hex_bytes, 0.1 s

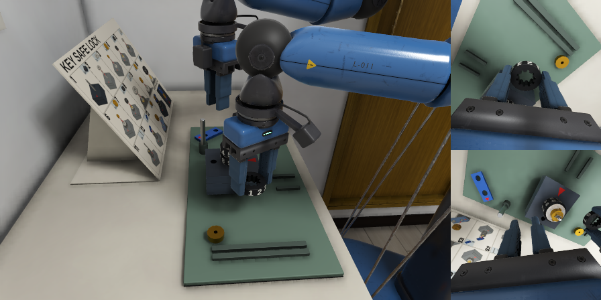R -13 255 566, 0 100 0, 65 0 -76, 22. L 50 331 403, -1 100 0, -84 -1 -54, 49. Base. Camera 426, 1 55 83, 100 -1 0

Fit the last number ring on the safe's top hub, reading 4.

84070E81C800800800C4D6DC7B27037FA7FC8629E0800800800
